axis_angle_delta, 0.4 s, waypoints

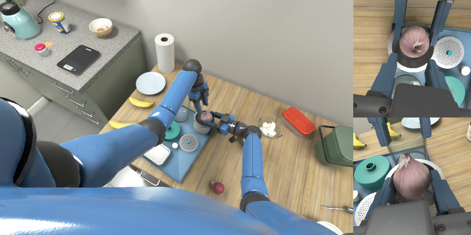R 559 -30 141, 36 85 -38, 92 -39 -1, 56. L 582 17 196, -15 -34 -93, -92 39 1, 45. Base. Camera 95 17 917, 48 13 -87, 26 -97 0

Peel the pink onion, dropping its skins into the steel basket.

right position: -0.1 0.0 -0.3; rotation: -0.74 0.66 0.09 0.2; gripper: 1.6
left position: -0.2 0.0 -0.3; rotation: -0.14 -0.52 0.84 0.2
base: 0.0 0.0 0.0
